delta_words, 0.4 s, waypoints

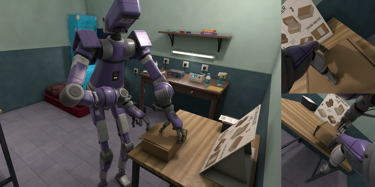R 26 582 901, 13 99 -8, 85 -16 -50, 80, tips 15 0 125, 24 94 125, 7 96 125, -10 40 66. L 186 553 780, -11 99 7, -81 -13 57, 96, tips 14 13 122, 24 -106 124, 6 -107 126, -10 -40 66. Base. Camera 1429, 2 38 93, 100 -5 0

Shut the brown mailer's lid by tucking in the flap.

R left 4 down 24 away 2 tipnear 1 tipright 2 close 1t500500500i500500500m499499501r500500500 L left 1 down 3 tipaway 1 tipleft 1 close 1t502498501i500499500m500500500r500500500 B500500500
